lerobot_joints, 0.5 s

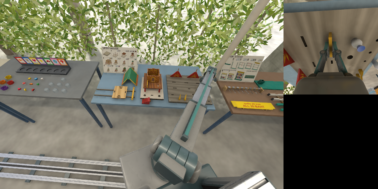R joints 55 80 210 211 0 -79 59, 541 -714 30, 0 0 -100, -91 41 0, 7. Torso joints 707. Base. Camera 25 144 909, 58 -21 -79, -34 -94 0
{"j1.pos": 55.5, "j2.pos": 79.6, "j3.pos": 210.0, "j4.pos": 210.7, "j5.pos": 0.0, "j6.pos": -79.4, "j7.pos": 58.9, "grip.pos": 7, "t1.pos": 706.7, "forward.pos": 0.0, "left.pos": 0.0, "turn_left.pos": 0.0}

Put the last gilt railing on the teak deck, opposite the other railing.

{"j1.pos": 55.2, "j2.pos": 81.2, "j3.pos": 206.7, "j4.pos": 207.4, "j5.pos": 0.0, "j6.pos": -81.0, "j7.pos": 58.2, "grip.pos": 0, "t1.pos": 706.7, "forward.pos": 0.1, "left.pos": 0.3, "turn_left.pos": 0.0}
